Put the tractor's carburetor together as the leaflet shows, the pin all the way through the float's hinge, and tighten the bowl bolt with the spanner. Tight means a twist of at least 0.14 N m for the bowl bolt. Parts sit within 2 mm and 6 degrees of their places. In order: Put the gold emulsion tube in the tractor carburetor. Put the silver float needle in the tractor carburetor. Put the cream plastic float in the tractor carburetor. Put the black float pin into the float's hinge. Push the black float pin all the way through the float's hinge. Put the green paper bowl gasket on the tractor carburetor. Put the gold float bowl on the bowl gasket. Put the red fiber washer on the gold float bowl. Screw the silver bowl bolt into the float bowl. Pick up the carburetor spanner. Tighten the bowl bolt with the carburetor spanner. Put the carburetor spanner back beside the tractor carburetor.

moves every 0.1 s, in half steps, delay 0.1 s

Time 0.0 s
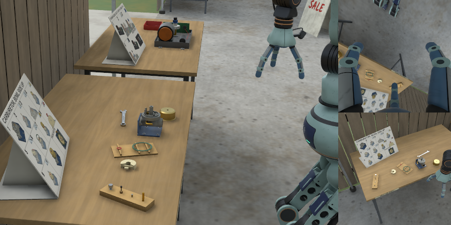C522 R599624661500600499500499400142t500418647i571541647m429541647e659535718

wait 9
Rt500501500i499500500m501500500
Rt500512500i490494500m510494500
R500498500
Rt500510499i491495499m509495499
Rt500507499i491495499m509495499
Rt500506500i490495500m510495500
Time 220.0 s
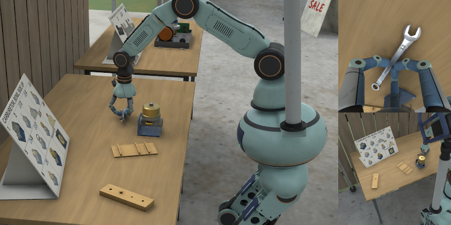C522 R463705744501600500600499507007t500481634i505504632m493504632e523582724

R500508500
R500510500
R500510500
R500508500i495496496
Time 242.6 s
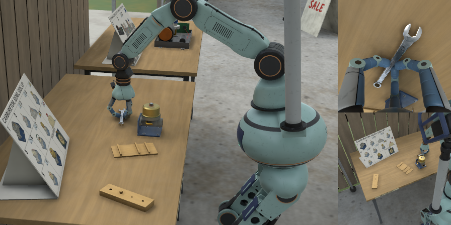C522 R462707744501600500600499506008t500481633i506505633m493505633e522584725

R500506500
R500508500
R500500500
hold
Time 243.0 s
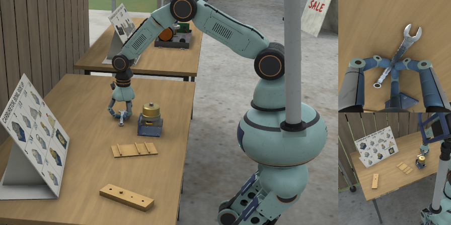C522 R462708744500600500600500506008t500481633i506505633m493505633e521585725

hold
hold
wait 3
Rt500503498i498497497m503497497
Rt500500499i504501499m496501499
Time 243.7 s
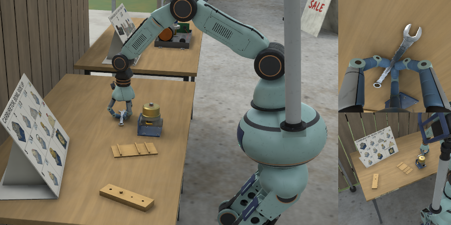C522 R462708744500600500600500506008t500481633i506505633m493505633e521585725

Rt500497500i511505500m489506500
Rt500496500i513506500m487507500
Ri511505500
Ri505503500
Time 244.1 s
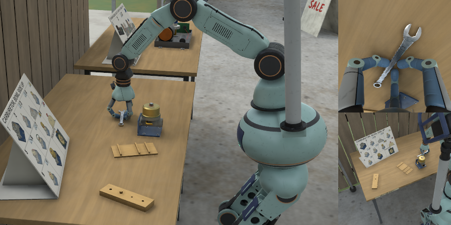C522 R462708744500600500600500506022t500479633i515509632m485509632e521585725

hold
hold
hold
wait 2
R500478500
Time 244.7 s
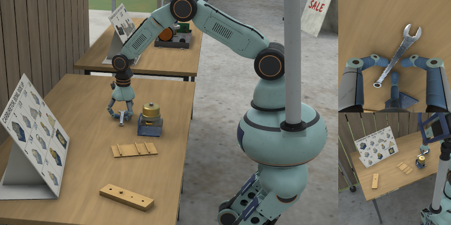C522 R462708744500600500600500506031t500477633i520512632m480512632e521585725

R501454499
R504438498
R511432497
R528432493
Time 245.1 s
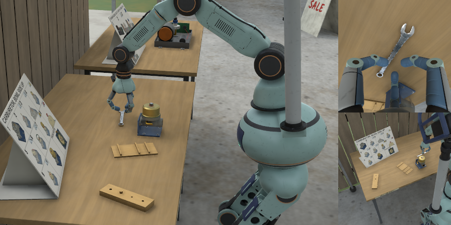C522 R463698743500600500600500506031t500477633i520512632m480512632e524579724

R542434487
R539444487
R528462491
R515482495
